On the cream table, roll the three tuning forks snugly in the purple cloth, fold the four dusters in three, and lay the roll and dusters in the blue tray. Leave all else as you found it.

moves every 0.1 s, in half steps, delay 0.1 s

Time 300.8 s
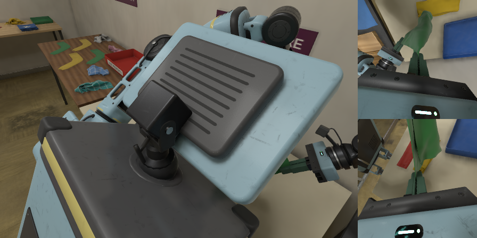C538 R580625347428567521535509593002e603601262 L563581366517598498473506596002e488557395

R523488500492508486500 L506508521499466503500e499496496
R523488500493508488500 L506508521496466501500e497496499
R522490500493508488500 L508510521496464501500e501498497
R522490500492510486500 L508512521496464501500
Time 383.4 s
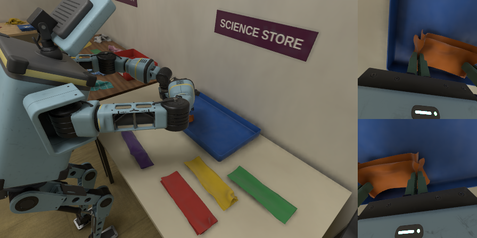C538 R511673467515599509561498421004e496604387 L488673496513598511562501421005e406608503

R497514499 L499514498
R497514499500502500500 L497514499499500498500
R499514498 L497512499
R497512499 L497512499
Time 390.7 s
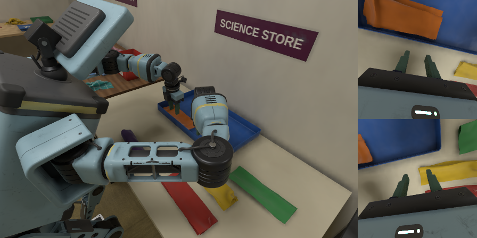C538 R529651404507600505561499421044e521595325 L497651453506600505561500421039e421596475

B491460499
B491460499
B491460500
B491460500
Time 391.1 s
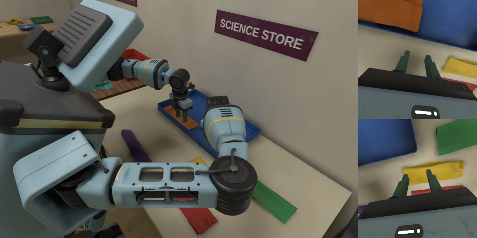C538 R539651386507600505561499421044e529595309 L507651436506600505561500421039e429596459

B491460499
B491461499
B491462500
B491463500
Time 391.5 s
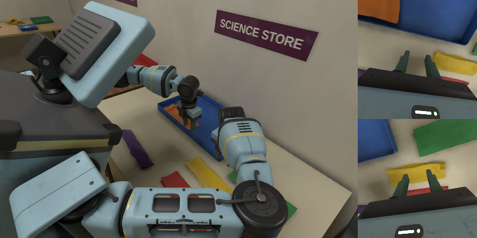C538 R546651373507600505561499420044e537595294 L514651422506600505561500421039e438596444

B491464499
B492465499
B493466499
B493468500
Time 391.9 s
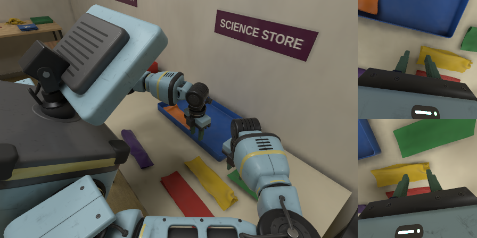C538 R555651357507600505560499420044e545595280 L523651406506600505560500420039e445596430

B493471500
B493473500
B494475499
B495477499
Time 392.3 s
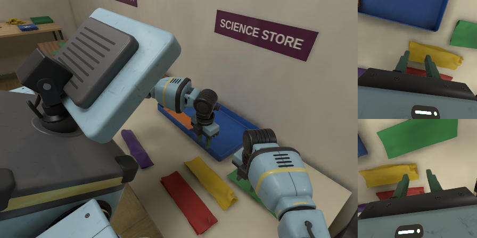C538 R560651348508600505560499420044e550595269 L527651397506600505560500420039e451596419

B495479500
B496482500
B496484500
B497487500
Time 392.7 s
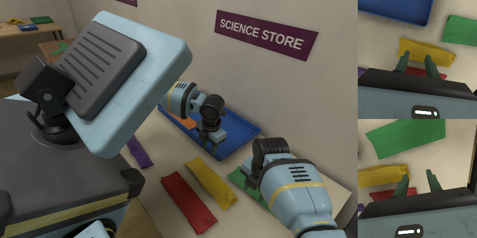C538 R564651340507600505560499420044e554595261 L532651390506600505560500420039e455596412

B498490500
B499493500
B499496500
hold
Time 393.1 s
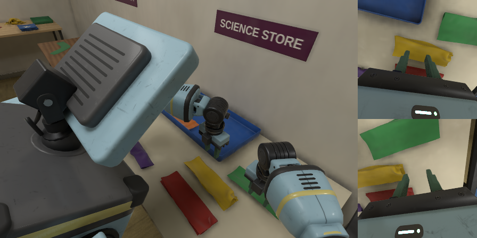C538 R565651337507600505560499420044e556595258 L533651387506600505560500420039e457596409

hold
hold
hold
hold
L496500501500502500503
